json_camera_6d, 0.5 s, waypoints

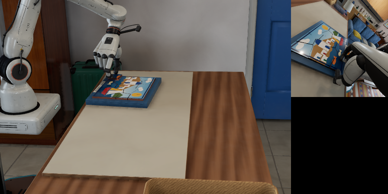R -150 -95 2014, 2 93 37, -31 35 -88, 24, tips 23 35 156, 25 96 157, 9 64 89, -15 60 80, -31 60 72. Base. Camera 697, -3 -93 -37
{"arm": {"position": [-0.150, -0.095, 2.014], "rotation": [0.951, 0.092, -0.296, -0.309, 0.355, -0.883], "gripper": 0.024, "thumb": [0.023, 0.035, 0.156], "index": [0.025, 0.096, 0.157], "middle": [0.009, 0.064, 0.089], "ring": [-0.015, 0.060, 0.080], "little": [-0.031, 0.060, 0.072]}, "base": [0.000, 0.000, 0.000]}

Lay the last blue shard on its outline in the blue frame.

{"arm": {"position": [-0.151, -0.091, 2.015], "rotation": [0.951, 0.092, -0.296, -0.309, 0.355, -0.882], "gripper": 0.009, "thumb": [0.025, 0.050, 0.150], "index": [0.026, 0.083, 0.151], "middle": [0.009, 0.064, 0.089], "ring": [-0.015, 0.060, 0.079], "little": [-0.030, 0.059, 0.072]}, "base": [0.000, 0.000, 0.000]}
